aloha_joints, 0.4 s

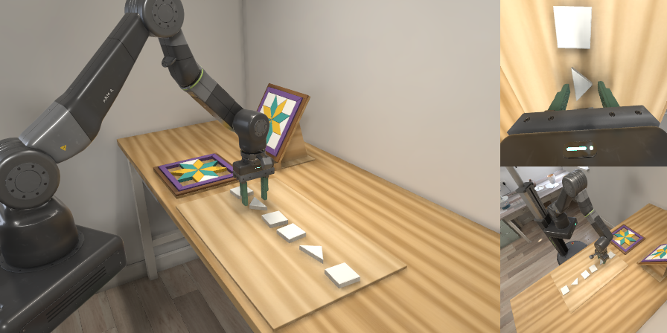R joints 25 57 79 0 44 -78, 530 -292 40, 0 0 -100, -80 60 0, 54. Torso joints 502. Base. Camera -387 -709 584, 83 39 -40, 41 -91 -4
[0.436, 0.997, 1.375, -0.004, 0.770, -1.359, 0.49, 0.502, 0.000, 0.000, 0.000]

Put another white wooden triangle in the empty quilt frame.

[0.436, 1.012, 1.375, -0.002, 0.753, -1.360, 0.13, 0.502, 0.000, 0.000, 0.000]
